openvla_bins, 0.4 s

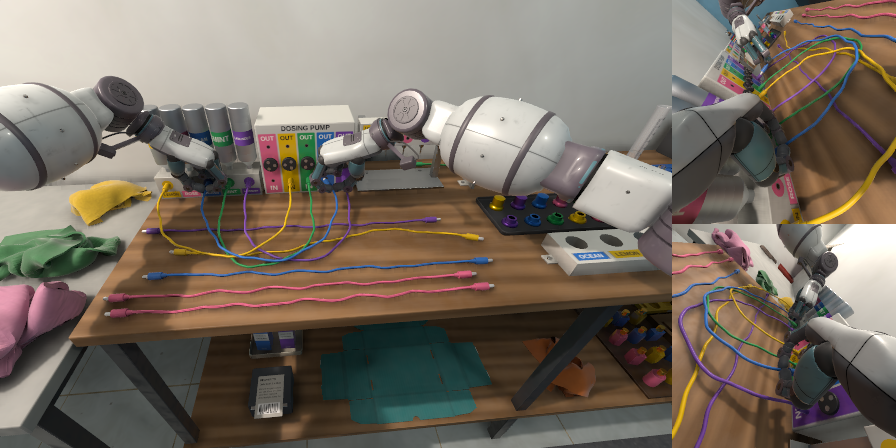R -10 -86 743, -21 59 78, -97 -21 -11, 0, tips 26 49 135, 35 66 135, 9 56 79. L -323 -86 774, 0 64 77, -100 6 -5, 0, tips 27 -47 133, 29 -69 135, 9 -55 84. Base. Head -5 38. Camera 1248, 0 -79 -62

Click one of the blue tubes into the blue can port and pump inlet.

153 121 128 118 172 154 0 129 132 125 129 125 126 128 128 128 129 132 120 128 128 128 9 126 133 129 127 123 129 128 128 131 128 128 128 128 128
